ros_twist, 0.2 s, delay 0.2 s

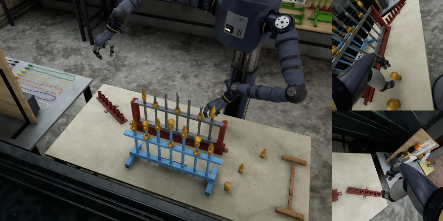R 661 -421 423, 0 0 -100, 90 -43 0, 40, tips 15 19 124, 24 74 125, 6 74 125, -10 41 66, -22 40 59. L 351 73 80, 5 -4 -100, -81 59 -6, 43, tips 15 -18 124, 24 -76 125, 6 -76 126, -10 -40 66, -21 -39 59. Base. Camera 1344 648 1252, -51 -48 -71, -68 74 -1

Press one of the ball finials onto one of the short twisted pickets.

right_twist: {linear: {x: 0.000, y: 0.000, z: 0.000}, angular: {x: 0.00, y: 0.00, z: 0.00}}
right_gripper: {position: 0.040}
right_thumb: {thumb_x: 0.000, thumb_y: 0.000, thumb_z: 0.000}
right_index: {index_x: 0.000, index_y: 0.000, index_z: 0.000}
right_middle: {middle_x: 0.000, middle_y: 0.000, middle_z: 0.000}
right_ring: {ring_x: 0.000, ring_y: 0.000, ring_z: 0.000}
right_little: {little_x: 0.000, little_y: 0.000, little_z: 0.000}
left_twist: {linear: {x: 0.004, y: -0.001, z: -0.095}, angular: {x: 0.00, y: 0.00, z: 0.00}}
left_gripper: {position: 0.043}
left_thumb: {thumb_x: 0.000, thumb_y: 0.000, thumb_z: 0.000}
left_index: {index_x: 0.000, index_y: 0.000, index_z: 0.000}
left_middle: {middle_x: 0.000, middle_y: 0.000, middle_z: 0.000}
left_ring: {ring_x: 0.000, ring_y: 0.000, ring_z: 0.000}
left_little: {little_x: 0.000, little_y: 0.000, little_z: 0.000}
cmd_vel: {linear: {x: 0.000, y: 0.000}, angular: {z: 0.00}}
